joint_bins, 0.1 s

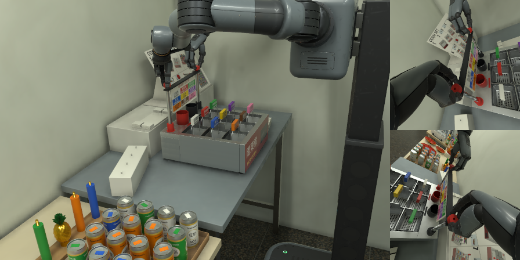R joints 61 74 -62 102 107 -53 -31, 592 -207 331, -1 -1 -100, 42 91 -1, 18, tips 16 29 123, 25 64 124, 6 62 123, -14 43 56. L joints 88 62 -94 108 87 -33 12, 598 64 328, 0 1 -100, -58 81 0, 17, tips 16 -30 123, 25 -65 125, 6 -62 124, -14 -43 57. Torso joints 785. Base. Camera -81 1285 741, 39 -83 -40, -91 -40 -5

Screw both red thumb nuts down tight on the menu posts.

129 134 119 141 93 138 182 7 128 128 128 128 128 128 128 128 128 128 128 128 115 123 148 116 148 110 85 6 128 128 128 128 128 128 128 128 128 128 128 128 128 128 128 128
